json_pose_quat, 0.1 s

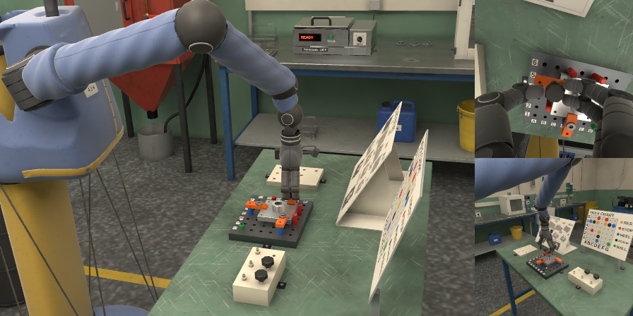R 772 -76 77, 0 0 -100, -2 -100 0, 30, tips 0 -28 158, 15 25 159, -15 26 160. Base. Camera 871 -1677 945, -15 90 -42, 99 14 -6
{"arm": {"position": [0.772, -0.076, 0.077], "rotation": [0.001, 1.000, -0.011, 0.002], "gripper": 0.030, "thumb": [0.000, -0.028, 0.158], "index": [0.015, 0.025, 0.159], "middle": [-0.015, 0.026, 0.160]}, "base": [0.000, 0.000, 0.000]}

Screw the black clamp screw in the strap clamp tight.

{"arm": {"position": [0.771, -0.077, 0.078], "rotation": [0.000, 0.980, 0.201, 0.001], "gripper": 0.031, "index": [0.015, 0.026, 0.159], "middle": [-0.015, 0.027, 0.160]}}
